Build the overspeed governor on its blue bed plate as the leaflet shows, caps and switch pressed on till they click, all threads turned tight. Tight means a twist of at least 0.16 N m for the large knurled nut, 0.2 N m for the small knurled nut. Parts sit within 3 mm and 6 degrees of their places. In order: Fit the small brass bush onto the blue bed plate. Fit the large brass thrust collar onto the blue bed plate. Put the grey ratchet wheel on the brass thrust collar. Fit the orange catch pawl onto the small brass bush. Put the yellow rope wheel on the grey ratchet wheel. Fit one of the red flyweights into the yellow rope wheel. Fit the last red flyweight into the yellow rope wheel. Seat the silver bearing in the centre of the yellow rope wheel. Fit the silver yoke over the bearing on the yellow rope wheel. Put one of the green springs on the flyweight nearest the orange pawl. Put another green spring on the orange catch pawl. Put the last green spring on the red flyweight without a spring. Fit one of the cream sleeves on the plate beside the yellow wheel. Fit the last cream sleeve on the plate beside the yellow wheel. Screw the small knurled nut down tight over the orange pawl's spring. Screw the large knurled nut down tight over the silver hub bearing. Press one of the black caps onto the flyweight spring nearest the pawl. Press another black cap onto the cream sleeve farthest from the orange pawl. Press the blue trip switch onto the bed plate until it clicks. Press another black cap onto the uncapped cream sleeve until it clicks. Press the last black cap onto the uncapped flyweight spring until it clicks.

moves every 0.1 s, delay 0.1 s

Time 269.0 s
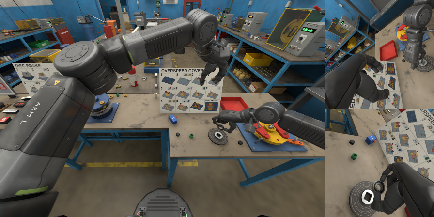C546 R580623333499600500432499573017t517524607i518567608m506545562r489542556l478542551e636562250 L548563351497599514406502465051t515486625i523420626m506420626r490460566l479461560e455530309 E500545

R568490495500507500500
R568491500500507499500
R568492505500506499500
R568492508500506500500
R566493508500506500500
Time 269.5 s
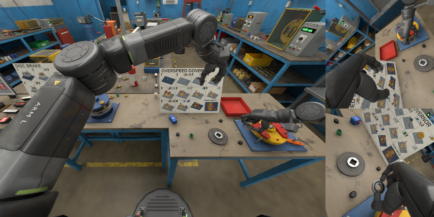C546 R615618333500600501441499581017t517524607i518567608m506545562r489542556l478542551e638555239 L548563351497599514406502465051t515486625i523420626m506420626r490460566l479461560e455530309 E500545

R566494508500505499500
R557499506500504499500
R544508505
R526511502500502499500
R510507500
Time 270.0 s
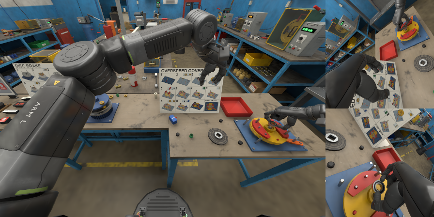C546 R645618337499600501448499585017t517524607i518567608m506545562r489542556l478542551e637559246 L548563351497599514406502465051t515486625i523420626m506420626r490460566l479461560e455530309 E500545

hold
R498498499
hold
hold
R499499500498500501500
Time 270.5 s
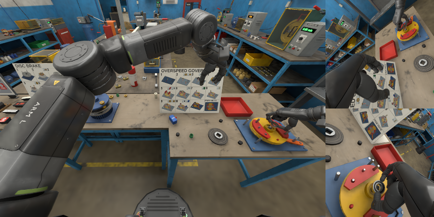C546 R649620338500600501448499586017t517524607i518567608m506545562r489542556l478542551e637560247 L548563351497599514406502465051t515486625i523420626m506420626r490460566l479461560e455530309 E500545

R499499500496500503500
R500498501495500503500
R500498502495500503500e496504515
R500498501495500503500
R499498501495500503500t501508497i500492497r500501499
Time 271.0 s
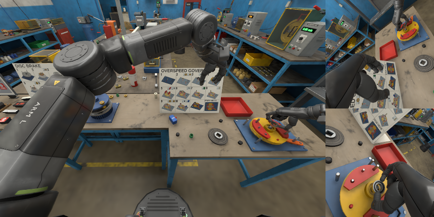C546 R649620338496600494448503586017t517524607i518567608m506545562r489542556l478542551e635562251 L548563351497599514406502465051t515486625i523420626m506420626r490460566l479461560e455530309 E500545

R499500500
R499501500499500501500
R499503498
R498504498
R498506499
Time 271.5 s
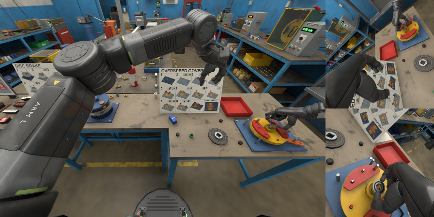C546 R649622338492599490448505585017t518524607i517567608m506545562r490543556l478542551e634563255 L548563351497599514406502465051t515486625i523420626m506420626r490460566l479461560e455530309 E500545

R499508499
R499510499
R499510499
R499507499
R499503498
